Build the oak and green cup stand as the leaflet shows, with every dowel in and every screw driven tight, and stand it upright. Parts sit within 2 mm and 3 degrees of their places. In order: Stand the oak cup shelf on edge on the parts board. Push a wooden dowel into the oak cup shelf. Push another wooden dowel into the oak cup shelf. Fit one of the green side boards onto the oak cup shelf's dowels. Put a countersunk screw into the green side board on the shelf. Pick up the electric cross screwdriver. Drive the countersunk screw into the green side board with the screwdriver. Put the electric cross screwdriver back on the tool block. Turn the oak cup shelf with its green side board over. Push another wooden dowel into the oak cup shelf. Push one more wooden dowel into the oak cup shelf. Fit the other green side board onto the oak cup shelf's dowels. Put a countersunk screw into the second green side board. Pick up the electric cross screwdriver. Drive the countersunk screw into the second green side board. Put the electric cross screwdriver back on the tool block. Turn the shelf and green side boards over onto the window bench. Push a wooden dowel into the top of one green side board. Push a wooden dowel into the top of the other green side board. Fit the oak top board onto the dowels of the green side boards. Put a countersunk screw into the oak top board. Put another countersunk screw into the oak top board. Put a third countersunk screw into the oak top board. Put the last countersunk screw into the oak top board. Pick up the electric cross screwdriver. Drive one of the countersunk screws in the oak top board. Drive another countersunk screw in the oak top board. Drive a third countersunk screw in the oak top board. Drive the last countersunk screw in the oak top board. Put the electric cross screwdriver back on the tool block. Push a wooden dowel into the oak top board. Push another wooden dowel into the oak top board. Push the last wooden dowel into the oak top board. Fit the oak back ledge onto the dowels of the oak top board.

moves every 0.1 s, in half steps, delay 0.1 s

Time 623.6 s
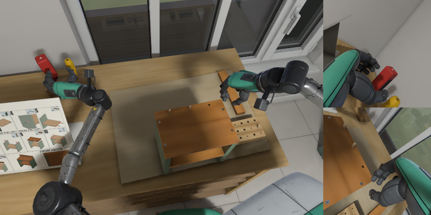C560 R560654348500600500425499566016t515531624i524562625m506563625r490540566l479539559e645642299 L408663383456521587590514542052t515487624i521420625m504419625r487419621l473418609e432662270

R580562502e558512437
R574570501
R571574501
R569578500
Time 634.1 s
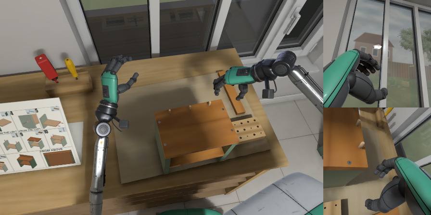C560 R562667362500600500406500534060t515509625i524584626m506584625r490540566l478539559e641648301 L478644372560514579533585460045t515483624i521424625m504423625r487423621l473421609e452696250

R562572533498466499500 L576474490505538529500
R563576534500462500500 L580472491506542530500
R562580533500460500500 L582472492505542532500
R557582533500458500500 L582472492505542532500e493462565
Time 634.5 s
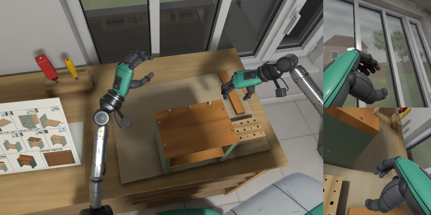C560 R574682369500600500400500510060t515509625i524584626m506584625r490540566l478539559e640653300 L494639369575526560502591458045t515483624i521424625m504423625r487423621l473421609e451693258

R556582532500458500500 L582474492505540532500e498458568
R554582531501458498500 L582472492505540532500e503452572
R541562525501468498500 L582472492505540532500
R518528512 L583472490505542532500
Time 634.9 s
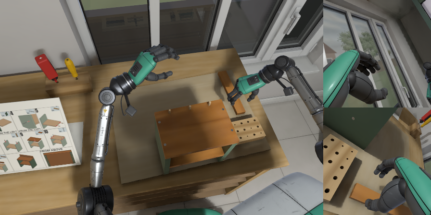C560 R586700376500600499402500480060t515509625i524584626m506584625r490540566l478539559e632655304 L512634367582543538469589466045t515483624i521424625m504423625r487423621l473421609e451684273

L583472490504542531500
R501498498 L586470489505540532500
L586470492505540532500
L586470492505540532500
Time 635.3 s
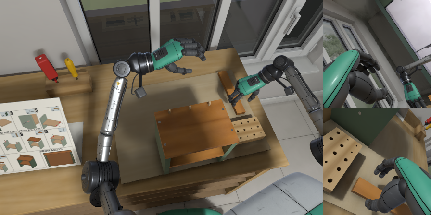C560 R587701377500600500403500477060t515509625i524584626m506584625r490540566l478539559e629655306 L530630364578561516442579483045t515483624i521424625m504423625r487423621l473421609e456670289

L564478494504530524500
L531490496
hold
L497498498
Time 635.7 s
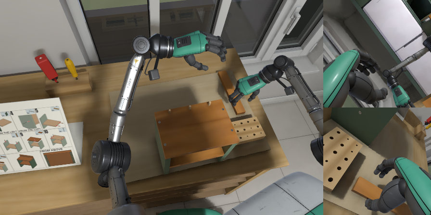C560 R587701377500600500403500477060t515509625i524584626m506584625r490540566l478539559e629655306 L541627363570571504429570496045t515483624i521424625m504423625r487423621l473421609e464657299

hold
hold
hold
L502502501
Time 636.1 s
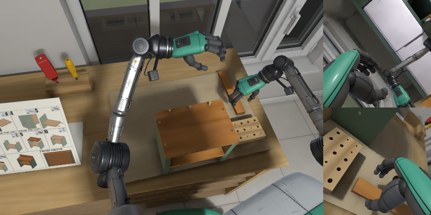C560 R587701377500600500403500477060t515509625i524584626m506584625r490540566l478539559e629655306 L540627363571571504429571496045t515483624i521424625m504423625r487423621l473421609e464657299

hold
hold
hold
R500504500
R500530500
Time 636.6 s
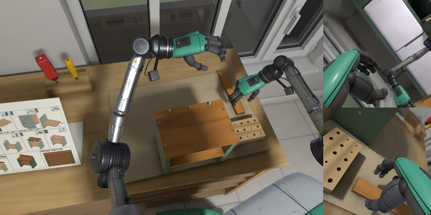C560 R587701377500600500403500477060t515509625i524584626m506584625r490540566l478539559e629655306 L541627363571571504430571496045t515483624i521424625m504423625r487423621l473421609e464657299

R502554501
R499556502
R499540502
R500520500 L498498499
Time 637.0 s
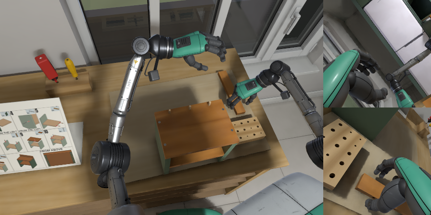C560 R587710377500600500403500477060t515509625i524584626m506584625r490540566l478539559e627658306 L541627363571571504430571496045t515483624i521424625m504423625r487423621l473421609e464658299

hold
hold
Rt500504500i500498500m500497500
Rt500507500i500495500m500495500
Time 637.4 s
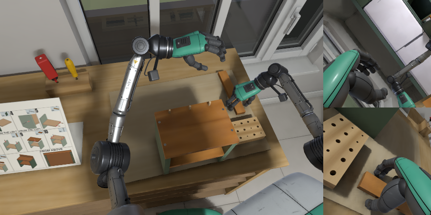C560 R587712377500600500403500477060t515509625i524584626m506584625r490540566l478539559e626659306 L540627363571571504430571496045t515483624i521424625m504423625r487423621l473421609e464657299

R500500500
Rt500505500i500495500m500495500
Rt500504500i500495500m500495500
Rt500504500i500495500m500495500
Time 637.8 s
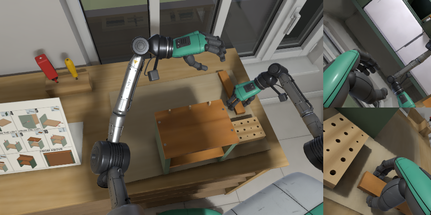C560 R587713377500600500403500477047t515516625i524578626m506578625r490540566l478539559e626659306 L540627363571571504430571496045t515483624i521424625m504423625r487423621l473421609e464657299

Rt499504500i500495500m500495500
Rt499504500i500494500m500495500
Rt500504500i500494500m500495500
Rt500501500i500499500m500499500
